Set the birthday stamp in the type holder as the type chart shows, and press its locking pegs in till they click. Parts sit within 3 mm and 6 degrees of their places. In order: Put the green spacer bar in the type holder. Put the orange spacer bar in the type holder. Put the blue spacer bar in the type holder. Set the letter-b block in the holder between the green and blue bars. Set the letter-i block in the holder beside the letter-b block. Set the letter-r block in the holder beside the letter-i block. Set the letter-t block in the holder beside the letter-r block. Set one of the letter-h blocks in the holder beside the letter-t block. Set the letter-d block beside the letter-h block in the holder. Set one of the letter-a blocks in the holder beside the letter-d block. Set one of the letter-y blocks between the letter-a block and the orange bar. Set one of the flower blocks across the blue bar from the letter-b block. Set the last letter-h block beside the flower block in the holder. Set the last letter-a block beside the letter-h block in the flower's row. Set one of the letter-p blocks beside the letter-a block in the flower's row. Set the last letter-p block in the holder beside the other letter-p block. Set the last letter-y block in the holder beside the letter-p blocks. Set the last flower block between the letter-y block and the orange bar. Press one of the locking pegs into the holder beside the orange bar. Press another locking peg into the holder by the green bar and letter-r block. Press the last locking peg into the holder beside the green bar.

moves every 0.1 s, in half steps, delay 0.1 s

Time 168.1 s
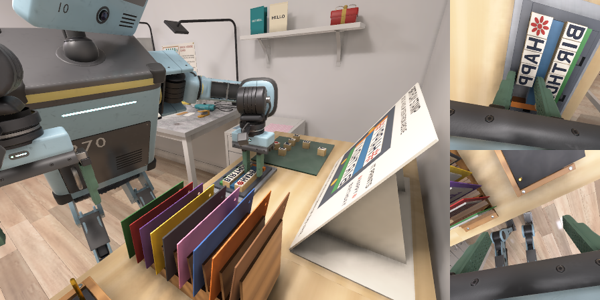C524 R430552315500600500425500434110e362507279 L516582391501600499418502558030e530538467

L500454500
L514446507502500499505
L538464520502502499500
L565484534500506500500
L586494545498508501500
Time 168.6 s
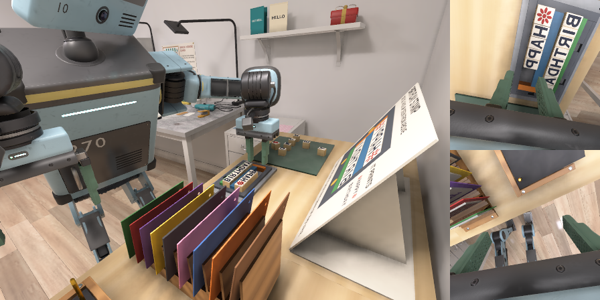C524 R430552315500600500425500434110e362507279 L523573395501600499420502559035e530534471

L595498550501508502500
L598498550500508500500
L598500550500510500500
L598502550502510499500
L598504550502510499500
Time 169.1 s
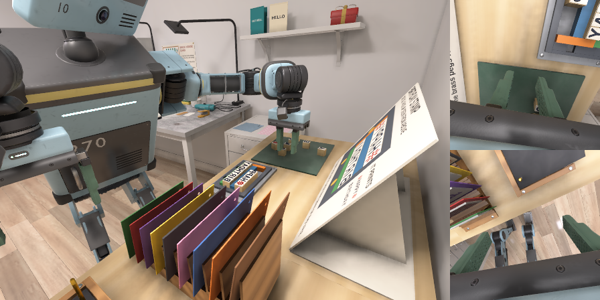C524 R430552315500600500425500434110e362507279 L549573409500600499425500566035e526529482

L598504550500508500500
L597506552500508500500
L597508552502508499500e503496495
L587512544502508499500e503498492
L571512534500508497500
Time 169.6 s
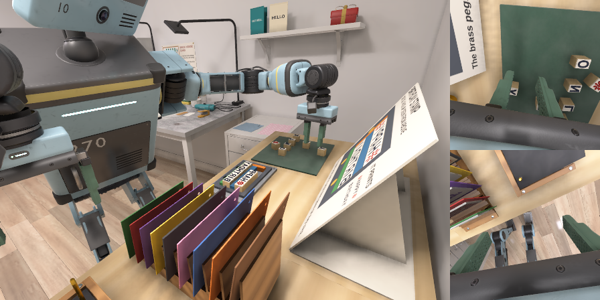C524 R430552315500600500425500434110e362507279 L574575423499600500430499572035e526528482

L545510522
L518506509
hold
hold
hold
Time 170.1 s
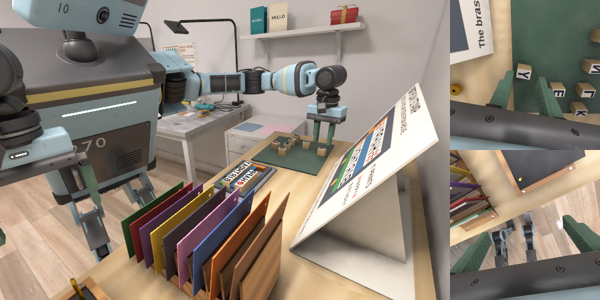C524 R430552315500600500425500434110e362507279 L580576426500600500432500573035e526529481

L502518499500498500500
L502534496500494500500
L500536497
L500526500
hold
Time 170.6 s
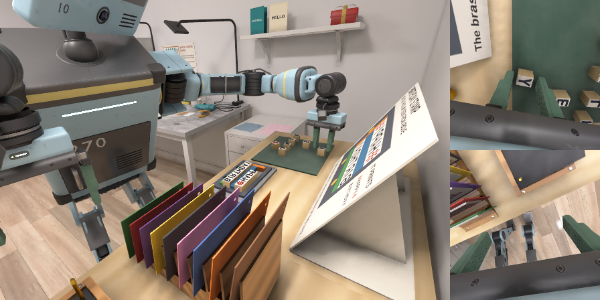C524 R430552315500600500425500434110e362507279 L580583425500600500430500571035e526530481

L500504500500500500482
hold
hold
hold
L500496500
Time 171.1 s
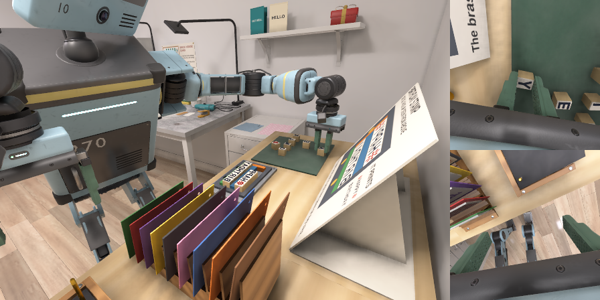C524 R430552315500600500425500434110e362507279 L580583425500600500430500571023e526531481

L500484500500500500493
L497472497500496500504
L482472491500472500500
L464480483500444500500
L451488476501422502500
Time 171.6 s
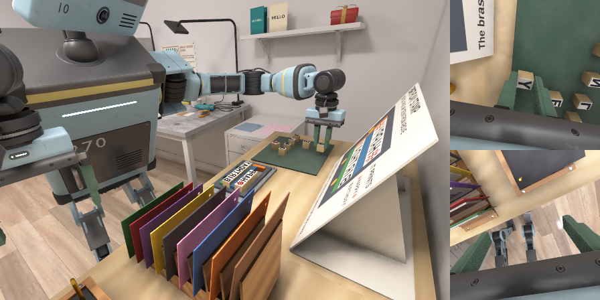C524 R430552315500600500425500434110e362507279 L576578423500600500417500555023e526529482

L444490471501412502500
L441490471500410500500
L441492474500410500500
L443494473501410502500
L441494471501408502500e502494499
